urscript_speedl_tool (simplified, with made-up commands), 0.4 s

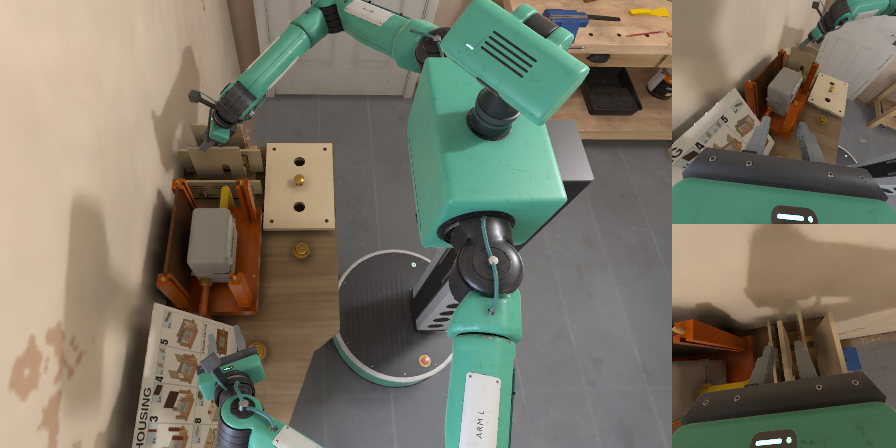R -325 1062 776, -57 82 -2, -3 1 100, 31. L -180 915 196, -29 53 79, 94 0 35, 40. Base. Camera 1283, 4 90 44, 100 -5 0

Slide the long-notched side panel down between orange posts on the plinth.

right: speedl(in_tool([-0.036, -0.004, 0.086, 0.00, 0.00, 0.00]), a=5)
right: rq_move(184)
left: speedl(in_tool([-0.001, -0.001, 0.000, 0.00, 0.00, 0.00]), a=5)
left: rq_move(161)
set_base([0.000, 0.000, 0.000])
